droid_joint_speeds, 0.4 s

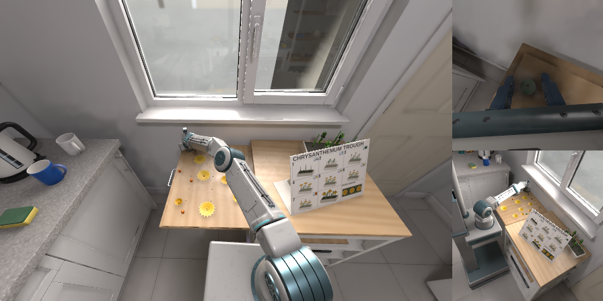R joints -21 86 39 38 -63 30 29, 765 454 -4, 52 32 -79, 53 -85 0, 41. Torso joints 534. Base. Head 3 46. Camera 4 154 767, 70 3 -72, 5 -100 0

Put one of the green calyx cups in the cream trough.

[0.00, 0.01, 0.00, -0.01, 0.00, 0.00, -0.01, 0.99, 0.000, 0.000, 0.000, 0.000, 0.00, 0.00]
